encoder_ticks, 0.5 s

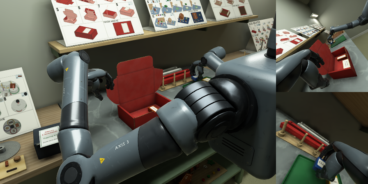R joints 23 29 4 90 18 -66 13, 680 -424 68, 20 -3 -98, 96 -17 20, 37, tips 16 19 123, 26 73 124, 6 73 124, -13 41 59. L joints 22 56 3 111 100 -75 -33, 556 233 203, 16 -32 -94, -39 85 -35, 45, tips 17 -16 124, 26 -78 125, 6 -78 125, -13 -40 67. Torso joints 636. Base. Camera -172 525 555, 77 -47 -42, -54 -84 -5
2311,2382,2098,3067,2258,1295,2196,37,16,19,123,26,73,124,6,73,124,-13,41,59,2295,2685,2086,3316,3182,1191,1675,45,17,-16,124,26,-78,125,6,-78,125,-13,-40,67,636,0,0,2048

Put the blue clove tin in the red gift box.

2284,2380,2092,3132,2301,1272,2157,23,19,39,118,25,62,123,6,64,122,-13,43,56,2293,2685,2088,3318,3182,1191,1675,46,17,-16,124,26,-78,125,6,-78,125,-13,-40,66,636,0,0,2048
